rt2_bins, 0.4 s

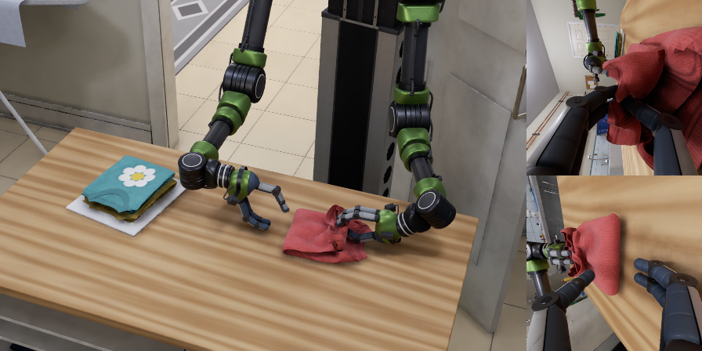R 542 72 57, -14 75 -65, 27 -60 -75, 54, tips 0 -36 145, 12 35 146, -12 36 147. L 486 235 68, 31 -95 -3, 3 4 -100, 0, tips 0 15 142, 12 0 146, -12 0 145. Base. Camera 1894 840 1293, -70 -41 -58, -52 86 1

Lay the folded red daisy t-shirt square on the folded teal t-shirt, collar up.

0 126 133 125 129 144 130 144 128 128 128 128 128 128 128 128 128 128 128 128 128 128 128 255 128 128 128 128 128 128 128 128 128 128 128 128
